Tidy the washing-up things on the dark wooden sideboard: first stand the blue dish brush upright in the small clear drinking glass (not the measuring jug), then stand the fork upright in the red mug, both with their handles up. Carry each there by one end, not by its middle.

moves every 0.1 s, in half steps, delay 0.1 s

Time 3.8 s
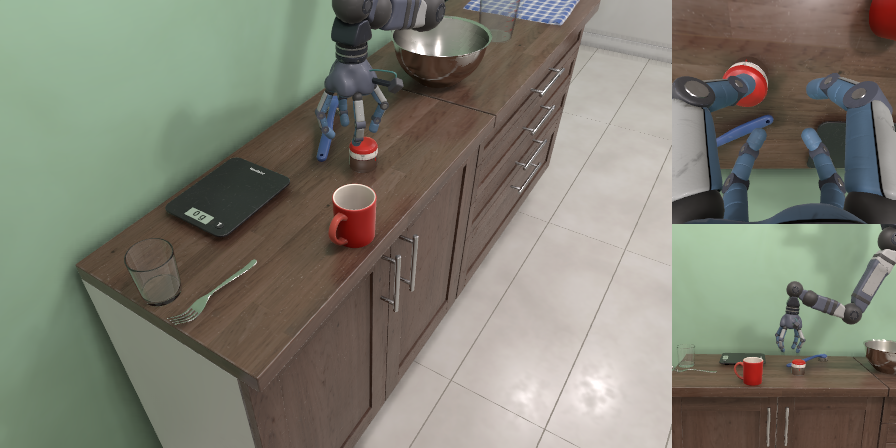C541 R498656500497600496401497490067t500455647i539500647m500539647r461500647e540616552

R461516562504588495500t500504500i499500500m500499500r501500500
R461518562504586495500t500501500i497500500m500497500r503500500
R464516556503582497500t500508498i488500497m500488497r512500497
R467514548501574498500t500503500i500500501m500500501r500500501
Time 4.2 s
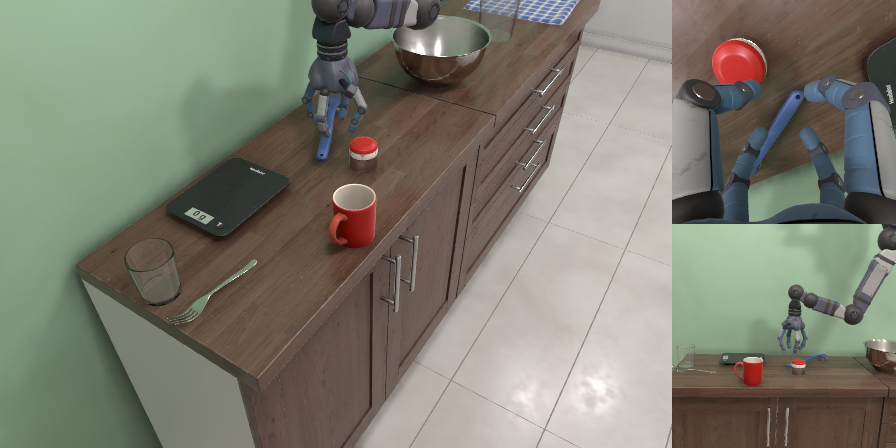C541 R490659513500600499415500553059t500461646i536500646m500536646r464500646e538616557

R476510535501554498500i503500501m500503501r497500501
R485508524502534501500
R493504512502516501500i503500500m500503500r497500500
hold
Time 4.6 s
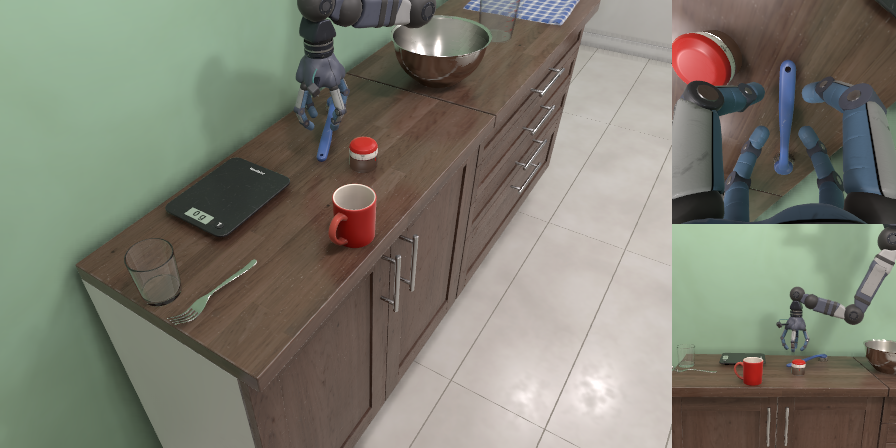C541 R485661520500600500439500579056t500463646i535500647m500536647r464500647e537617559

R498498499500500500500
hold
R500502500
R500514500
